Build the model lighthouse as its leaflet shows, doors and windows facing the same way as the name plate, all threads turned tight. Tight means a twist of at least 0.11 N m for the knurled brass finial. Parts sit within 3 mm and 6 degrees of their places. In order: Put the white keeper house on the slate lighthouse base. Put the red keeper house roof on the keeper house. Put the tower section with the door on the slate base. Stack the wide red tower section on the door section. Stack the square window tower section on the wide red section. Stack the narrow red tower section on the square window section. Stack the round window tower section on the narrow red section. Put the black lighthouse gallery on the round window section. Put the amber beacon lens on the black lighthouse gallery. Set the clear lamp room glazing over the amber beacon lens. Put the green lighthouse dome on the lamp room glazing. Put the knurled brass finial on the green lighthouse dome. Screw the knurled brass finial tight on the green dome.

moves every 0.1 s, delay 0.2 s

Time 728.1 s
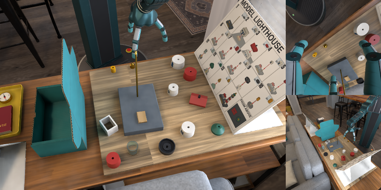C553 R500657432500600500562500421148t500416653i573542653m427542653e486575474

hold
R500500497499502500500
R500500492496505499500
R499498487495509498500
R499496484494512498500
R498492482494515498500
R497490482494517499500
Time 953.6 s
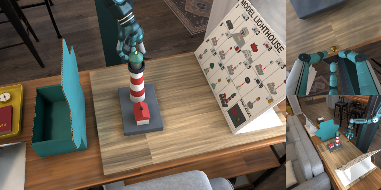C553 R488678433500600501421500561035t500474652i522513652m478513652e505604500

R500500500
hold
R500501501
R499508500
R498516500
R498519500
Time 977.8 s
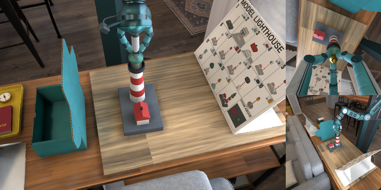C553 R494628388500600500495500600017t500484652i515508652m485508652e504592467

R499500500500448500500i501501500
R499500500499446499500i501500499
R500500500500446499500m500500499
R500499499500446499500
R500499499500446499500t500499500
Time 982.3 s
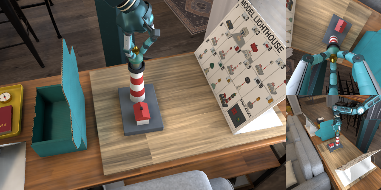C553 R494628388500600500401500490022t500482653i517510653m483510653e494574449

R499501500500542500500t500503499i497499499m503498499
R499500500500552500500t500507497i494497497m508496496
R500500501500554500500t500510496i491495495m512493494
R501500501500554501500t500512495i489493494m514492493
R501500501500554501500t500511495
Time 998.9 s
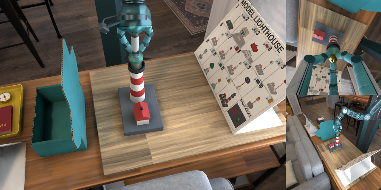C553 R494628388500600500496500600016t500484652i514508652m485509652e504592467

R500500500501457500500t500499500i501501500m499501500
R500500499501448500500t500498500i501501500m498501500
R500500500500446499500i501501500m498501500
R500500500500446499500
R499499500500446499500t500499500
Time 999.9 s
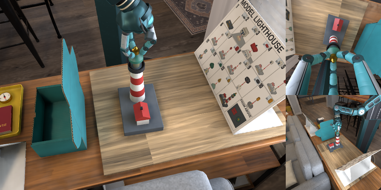C553 R494628388500600500400500500023t500480653i517510653m482510652e495576451

hold
Rt500503500i497499500m502499500
Rt500506500i496497500m504498500
R500500500500504501500
R499500500500523501500i495497500m502499500
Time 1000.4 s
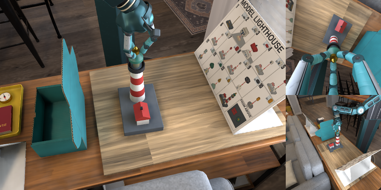C553 R494628388501600500401501490023t500481653i517510653m483510652e494574449

R499501500500543500500t500504498i496498498m504498498
R500501500500552500500t500507496i492496495m508495495
R500501500500554500500t500510494i489494493m512493493
R500501500500554500500m511494494
R500500500500554500500t500509496m510494495
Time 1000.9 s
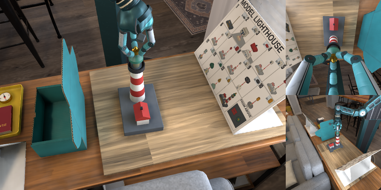C553 R494628388500600500409500541017t500484653i514508653m485509652e496583457

R500500501499554501500
R500500501499550501500
R500499500499532500500
hold
Rt500507497i491495495m508495496
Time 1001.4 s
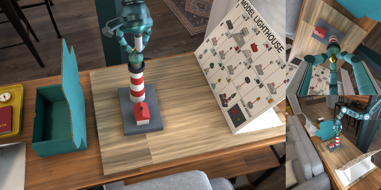C553 R494628388500600500485500599016t500484652i514508652m485508652e503591467

Rt500506497i492496496m506496497
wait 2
Rt500503499i496498498m503498499
R500500500501496500500t500501500i499500500m501500500
R500500501501477500500t500499500i501500500m499500500
R500500501500458500500t500498500i501501500m499501500
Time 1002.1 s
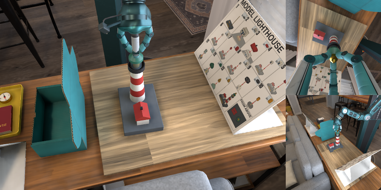C553 R494628388500600500495500600017t500484652i515508652m485509652e504592467

R499500500500449500500t500498499i502501499m498501499
R500500500500446499500m498501500
R500500500500446499500m499500500
R499500499500446499500
R500499499500446499500t500499500
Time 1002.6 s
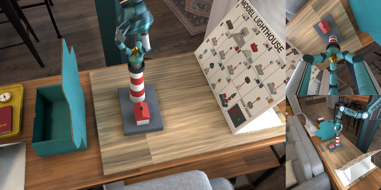C553 R494628388499600500437499578021t500481652i517510652m483510652e499587462

R500499500500450499500
R500499500500469499500
R500499500500489500500
hold
hold
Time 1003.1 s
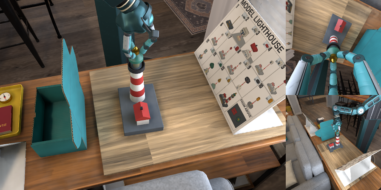C553 R494628388500600500400500494023t500480652i518510652m483510652e494575450

Rt500502500i499499500m502499500
R500500500500504500500t500504500i497498500m504498500
R500501499500523500500
R500501499500543500500t500502500i497498500m501499500
R500500500500552500500t500499500i497498501m499500500
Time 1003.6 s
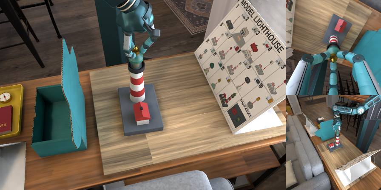C553 R494628388500600500400500492021t500482652i517510652m484509652e494575450

R500500501500553500500i499499501
R501500501500554501500t500504498i497498498m506497497
R501500501500554501500t500508497i494496495m510494495
R501500500499554501500t500511496i490494494m512493494
R501500500499550500500
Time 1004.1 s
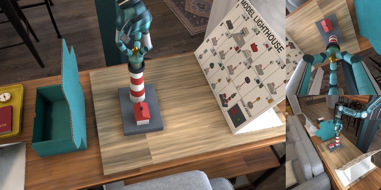C553 R494628388500600501433499574019t500481653i514508653m484509653e499587462

R501499500499531500500t500508497
R501499500500511501500
hold
Rt500505498i494496497m507496497
R501500500500500500500t500504498i495497497m505497498
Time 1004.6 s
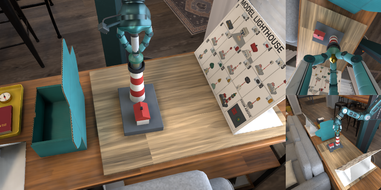C553 R494628388500600499495501600016t500484652i514508652m485509652e504592467

Rt500501499i498499499m502499499
R501500500500496500500t500499500i500500499m500500499
R501500500501477500500t500499500i501500500m499501500
R500500500501457500500t500498500i501501500m498501500
R499500500500448500500
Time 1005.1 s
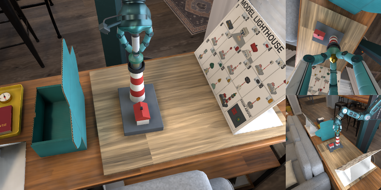C553 R494628388500600500489500599019t500483652i516509652m485509652e504592467

R499500500500446499500
R499499500500446499500
R499499500500447499500m501500500
R500500500500447499500t500499500
R500500500500450499500
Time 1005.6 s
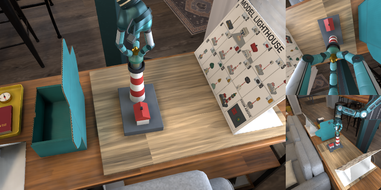C553 R494628388499600500411499546022t500481652i517510652m483510652e497585459

R501499500500468499500i501500500m499500500
hold
hold
hold
Rt500505500i496498500m504498500
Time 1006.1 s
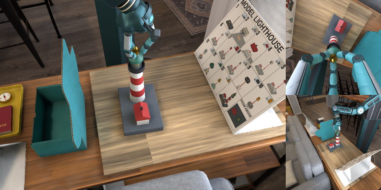C553 R494628388501600500401501490023t500480652i517510652m483510652e494574450

R499500499500504501500
R499501499500523501500t500505500i496498500
R500501500500543500500t500501499i499499499m501499499
R500500501500552500500t500504498i495497498m506496497
R500500501500554500500t500507496i491495495m510494494
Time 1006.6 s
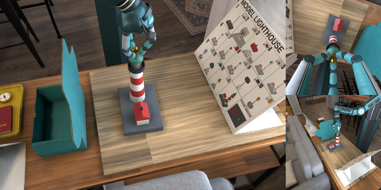C553 R494628387499600500401499513018t500483653i515508653m484509653e495577451

R501500501499554500500t500509496i489494494m511493494
R501500500499554501500t500509496
R501499500500554501500
R501499500499550500500
R501499499499531500500
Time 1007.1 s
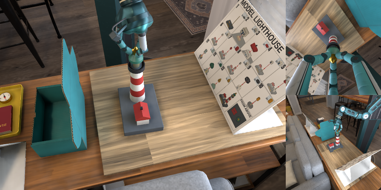C553 R494628388500600501459499591016t500484652i514508652m485508652e500589464

R501499499500511501500
R501499499500502501500
hold
Rt500506497i493496496m508495496
R501499499500499500500t500502499i497499499m503498499
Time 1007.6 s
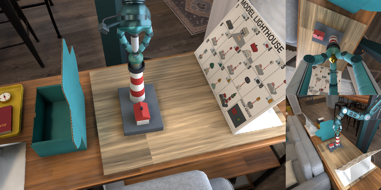C553 R494628388500600500496500600016t500484652i514508652m485508652e504592467

Rt500499500i501500500m499500500
R501499500500499500500t500499500m499501500
R501500500500495500500t500498500i501501500m498501500
R501500500501477500500t500497500i501501500m498501500
R500500500501458500500i501501499m498501500
R499500500500449500500m499500500
R499500500500446499500
